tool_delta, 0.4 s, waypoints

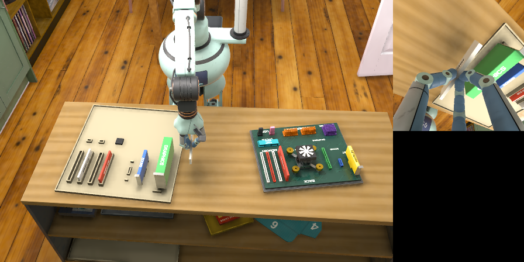R -63 1030 879, 0 100 0, -100 0 2, 1, tips 0 -11 145, 4 5 145, -6 6 143. Base. Camera 1176, -3 74 67, 100 4 0

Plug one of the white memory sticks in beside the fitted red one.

R500401506500500496554t500539467i460474445m537476453 B500500500
